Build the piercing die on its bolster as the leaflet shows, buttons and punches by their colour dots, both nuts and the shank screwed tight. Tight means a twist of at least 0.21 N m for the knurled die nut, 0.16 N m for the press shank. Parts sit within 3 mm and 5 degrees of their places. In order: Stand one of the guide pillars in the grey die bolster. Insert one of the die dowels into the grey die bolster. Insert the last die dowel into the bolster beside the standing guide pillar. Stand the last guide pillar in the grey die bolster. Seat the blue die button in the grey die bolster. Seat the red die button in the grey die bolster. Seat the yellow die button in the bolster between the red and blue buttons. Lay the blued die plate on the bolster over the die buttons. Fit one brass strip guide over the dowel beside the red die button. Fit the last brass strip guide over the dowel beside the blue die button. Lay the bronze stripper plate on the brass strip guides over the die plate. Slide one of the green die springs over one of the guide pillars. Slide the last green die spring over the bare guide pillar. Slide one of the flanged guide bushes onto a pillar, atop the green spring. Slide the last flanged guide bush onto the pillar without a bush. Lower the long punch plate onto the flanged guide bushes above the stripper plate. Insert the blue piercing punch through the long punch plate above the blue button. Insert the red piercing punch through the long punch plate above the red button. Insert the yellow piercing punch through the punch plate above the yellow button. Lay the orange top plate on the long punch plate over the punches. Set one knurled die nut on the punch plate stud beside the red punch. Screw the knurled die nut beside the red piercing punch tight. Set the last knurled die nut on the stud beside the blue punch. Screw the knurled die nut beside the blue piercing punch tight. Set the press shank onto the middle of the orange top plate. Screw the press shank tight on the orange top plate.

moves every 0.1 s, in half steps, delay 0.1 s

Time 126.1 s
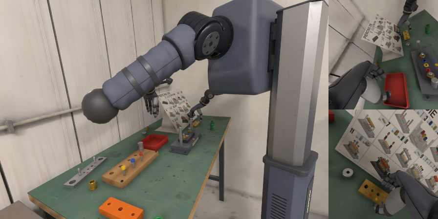C512 R550587533500600499412500548057t515511624i521583625m504583625r488583622l472586609e644508504 L482548450500600500496500400035t515478625i521428625m504428626r487428621l472425609e452517352

R498526500
R498526500
R500518500
hold
R500500500
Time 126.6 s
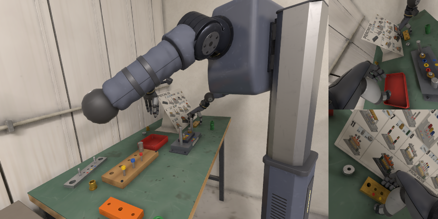C512 R550593533500600500413500549057t515511624i521583625m504583625r488583622l472586609e642511503 L481548450500600500496500400035t515478625i521428625m504428626r487428621l472425609e452517352

R500500500
hold
Rt500505500i500495500m500495500r500495500l500493500
hold
Ri500495500m500495500r500495500l500494500
Rt500504500i500495500m500495500r500495500l500494500
Rt500504500i500495500m500495500r500494500l500493500
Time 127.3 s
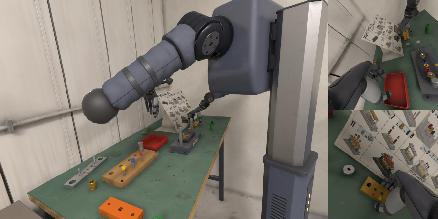C512 R550593533500600500413500549047t515515624i521578625m504578625r488578622l472579609e642512503 L482548450500600500496500400035t515478625i521428625m504428626r487428621l472425609e452517352

Rt500504500i500495500m500495500r500494500l500494500
Rt500504500i500501500m500501500r500499499l500494500
Rt500504499i500499500m500499500r500498499l500499500
Rt501513498i500494499m500497499r500498499
Rt501520495i500489498m500494498
Rt501521495i500489498r500497499
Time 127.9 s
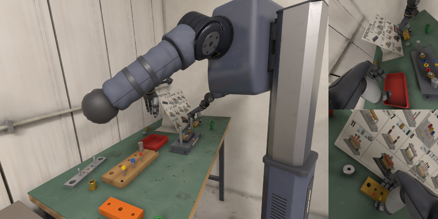C512 R550593533500600500413500549041t515519624i521575625m504575625r487575622l472571609e642512503 L482548450500600500496500400035t515478625i521428625m504428626r487428621l472425609e452517352

Rt501521495i500488498m500493499l501499500
hold
hold
R500480500m500493498
R500460498
R496434499
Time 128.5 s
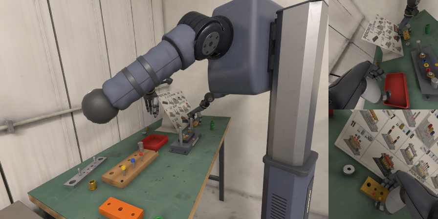C512 R550592533500600500413500549039t516520624i521574625m504574626r487574621l473570609e643511503 L481548450500600500496500400035t515478625i521428625m504428626r487428621l472425609e452517352

R497414495
R496398489
R493394482
R490396471e512460509
R484400460e506466509
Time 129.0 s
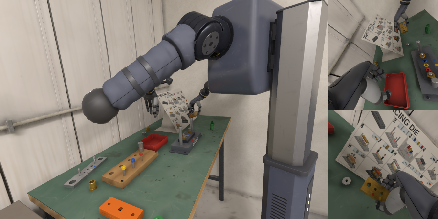C512 R549569531500600500413500549039t516520624i521574625m504574625r487574621l473570609e647502505 L481548450500600500496500400035t515478625i521428625m504428626r487428621l472425609e452517352

R477412442e496480509
R472428427e486494509
R467452413e473508511
R465474405e461520512
R462490400e449532512
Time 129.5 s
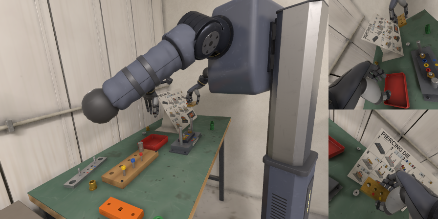C512 R543549514500600501413500549039t516520624i521574625m504574625r487574621l473570609e645498507 L481548450500600500496500400035t515478625i521428625m504428626r487428621l472425609e452516352

R462496398e439540510
R462498398500498500500e431544506
R462498398e420546504
R462498398e409548497
R464504399e406548491
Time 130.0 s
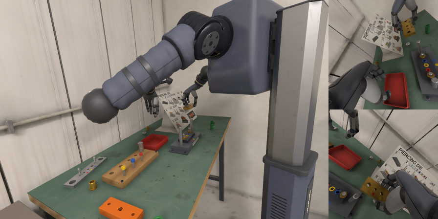C512 R533548487500600501412500548039t516520624i521574625m504574625r487574621l473570609e628509509 L481548450500600500496500400035t515478625i521428625m504428626r487428621l472425609e452516352

R465518403e410550479
R468534410e419554469
R473556425e442554463
R479570443e469548463
R489572465e492536470
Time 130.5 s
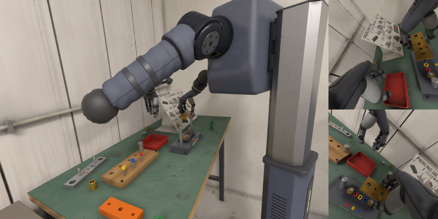C512 R524556462500600501412500548039t516520624i521574625m504574625r487574621l473570609e606524502 L481548450500600500496500400035t515478625i521428625m504428626r487428621l472425609e452516352

R495566483e506524479
R499552494t499521495r501498500e511516488
R501534496e510510492
R500516500e507504497
R500502500
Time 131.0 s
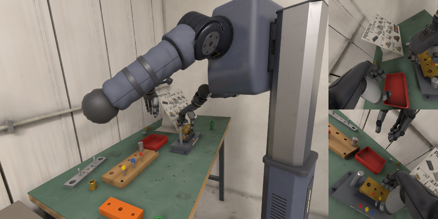C512 R522573457500600501412500548039t515520624i521574625m504574625r488574621l473570609e606531497 L481548450500600500496500400035t515478625i521428625m504428626r487428621l472425609e452516352

hold
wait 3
R500498498
R500502498
R500504498
R500506500
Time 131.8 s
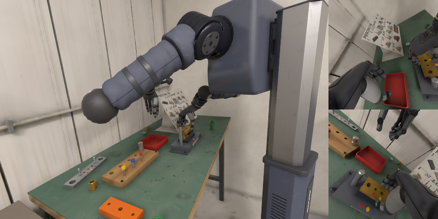C512 R522573457500600501412500548039t515520624i521574625m504574625r488574621l473570609e607531497 L481548450500600500496500400035t515478625i521428625m504428626r487428621l472425609e452516352

R500504500
R502502500
Rt501521495r500497500
hold
hold
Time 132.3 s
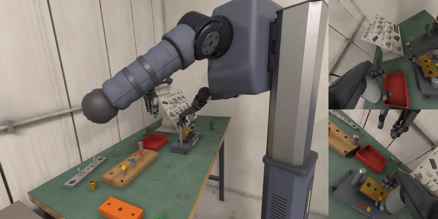C512 R522575457500600500412500548039t515520624i521574625m504574625r488574622l473570609e607531496 L481548450500600500496500400035t515478625i521428625m504428626r487428621l472425609e452516352

R500504500
R500510500
R500510498
R500506498
R500504500
R500502500
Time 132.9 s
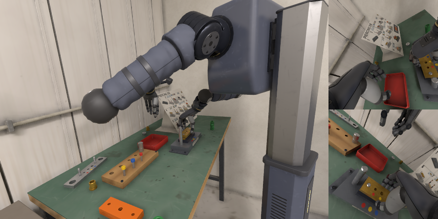C512 R522578457500600501412500548039t515520624i521574625m504574625r488574622l473570609e608532495 L481548450500600500496500400035t515478625i521428625m504428626r487428621l472425609e452516352

hold
hold
hold
R500500498t501511498i499494499m500496499r500498500 L485500505
Rt500499500i500499500m500499500r500499500 L467500510
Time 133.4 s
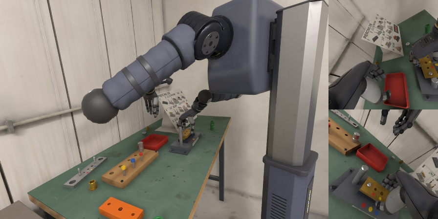C512 R522579457500600501412500548039t515520624i521574625m504574625r488574622l473570609e608532495 L481548450500600500496500400035t515478625i521428625m504428626r487428621l472425609e452516352

Rt500499500i500502500m500502500r500502500l500502500 L452500515
Rt500498500i501503500m500503500r500503500l500503500 L441500518
R502500500t500497500i500504500m500504500r500505500l500505500 L441498518
R502496500t500493500i500506500m500506500r500507500l500511500 L445498517
R502476500t500494500 L456500515500498500500
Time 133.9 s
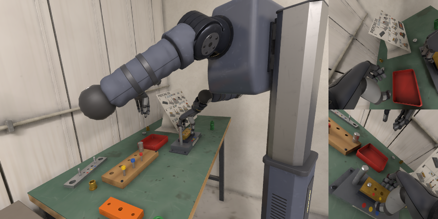C512 R522579457500600501412500548045t515517624i521577626m504577626r488577622l473573609e608532495 L468548454500600500496500400035t515478625i521428625m504428626r487428621l472425609e451514353

R504452503t500497500l500506500e491484514 L467500511
R512432511l500503500e497474526 L483500505
R526420524e512466531
R547428540e546456536 L500498500
R566446557e580446537
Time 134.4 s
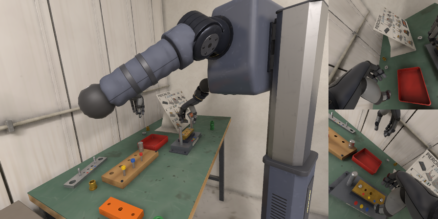C512 R526563460500600501412499548055t515512624i521581626m504582626r488583622l473584609e608527500 L461548456500600500496500400035t515478625i521428625m504428626r487428621l472425609e450513354

R576468567
R581484572498498500500
R581494572
R581498570
R583502571
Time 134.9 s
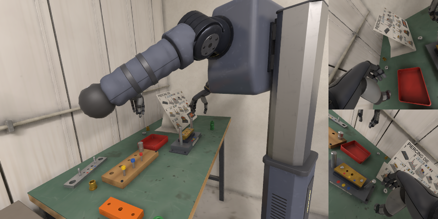C512 R547556479500600500412500547055t515512624i521582626m504582626r488583622l473584609e638510506 L461548456500600500496500400035t515478625i521428625m504428626r487428621l472425609e450513354

R583508571
R579522570
R572538566
R557554551500498500500
R538564534
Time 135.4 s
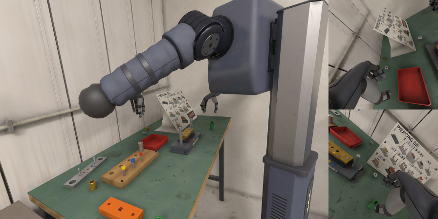C512 R568563498500600500412500547055t515512624i521582626m504582626r488583622l473584609e665490497 L461548456500600500497500400035t515478625i521428625m504428626r487428621l472425609e450513354

R521560519
R509548506
R502526500
hold
hold
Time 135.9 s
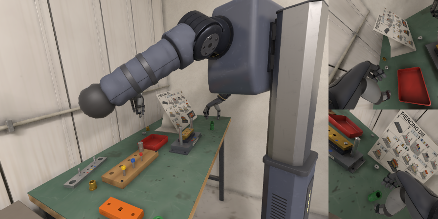C512 R572575501500600500411500546055t515512624i521582626m504582626r488583622l473584609e666491495 L461548456500600500497500400035t515478625i521428625m504428626r487428621l472425609e450513354

hold
R500500500
R500504500t500505500i500496500m500495500r500496500l500495500
R498516500i500495500r500495500l500494500
R496530501t500505500i500495500m500495500r500495500e488514508
R498532502t500505500m500499500r500497500
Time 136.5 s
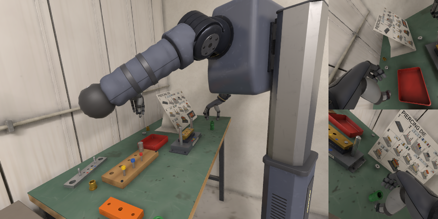C512 R572577501500600500412500547047t515516624i521578626m504577626r488579622l473579609e666492496 L461548456500600500496500400035t515478625i521428625m504428626r487428621l472425609e450513354

R500526500t500502500m500499500
R500516498t500506499i500496499m500498499
Rt500499500i500499500m500499500
R500500500
Ri500502500
Rt500504500i500496500m500496500r500495500l500495500
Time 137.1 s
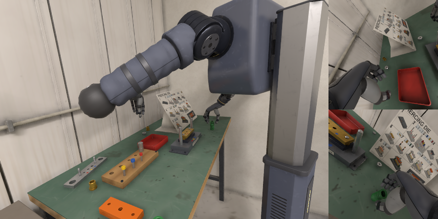C512 R571582501500600500412500547042t515519624i521575625m504576625r488577622l473578609e664495497 L461548456500600500496500400035t515478625i521428625m504428626r487428621l472425609e450513354

Ri500495500m500495500l500494500
Rt500505500m500495500r500495500
Rt500504500i500495500m500495500r500494500l500495500
Rt500504500i500495500m500495500r500494500l500495500
Rt500504500i500495500m500495500r500494500l500495500
